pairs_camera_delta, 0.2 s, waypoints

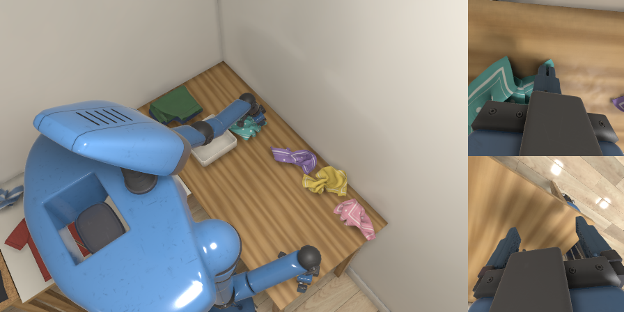R 255 444 1458, 6 52 85, -23 84 -50, 94. L 135 -164 1925, 34 34 87, 48 73 -48, 2. Base. Camera 2378, -5 -52 -85

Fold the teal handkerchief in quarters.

R: position x=+0 y=+0 z=+0 | L: position x=-1 y=-2 z=-3 rotation rx=+0.4 ry=+0.2 rz=-0.2 grip=+1 | base forward=+0 left=+0 turn_left=+0.0
